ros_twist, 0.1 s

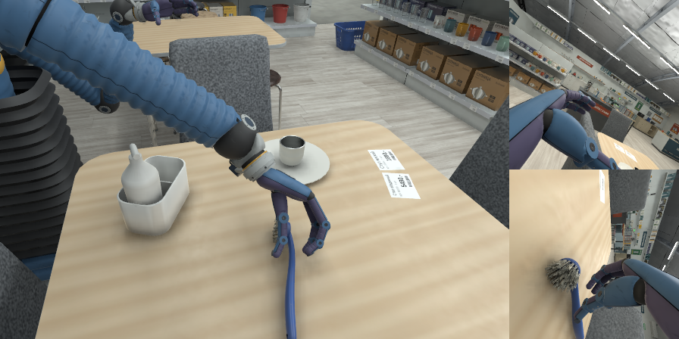R 782 -798 798, -13 -65 -75, 98 -19 -1, 43, tips 15 13 144, 23 70 142, 6 70 142, -11 69 138. L 674 12 1042, 40 -91 -10, -90 -38 -23, 116, tips 15 27 139, 23 -111 142, 6 -111 142, -11 -111 137. Camera 601 -1165 1282, 22 77 -60, 96 -27 1

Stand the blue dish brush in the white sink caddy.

right_twist: {linear: {x: -0.008, y: -0.006, z: -0.068}, angular: {x: 0.00, y: 0.00, z: 0.00}}
right_gripper: {position: 0.038}
right_thumb: {thumb_x: 0.000, thumb_y: 0.000, thumb_z: 0.000}
right_index: {index_x: 0.000, index_y: 0.000, index_z: 0.000}
right_middle: {middle_x: 0.000, middle_y: 0.000, middle_z: 0.000}
right_ring: {ring_x: 0.000, ring_y: 0.000, ring_z: 0.000}
left_twist: {linear: {x: 0.002, y: -0.004, z: -0.001}, angular: {x: 0.00, y: 0.00, z: 0.00}}
left_gripper: {position: 0.116}
left_thumb: {thumb_x: 0.000, thumb_y: 0.000, thumb_z: 0.000}
left_index: {index_x: 0.000, index_y: 0.000, index_z: 0.000}
left_middle: {middle_x: 0.000, middle_y: 0.000, middle_z: 0.000}
left_ring: {ring_x: 0.000, ring_y: 0.000, ring_z: 0.000}
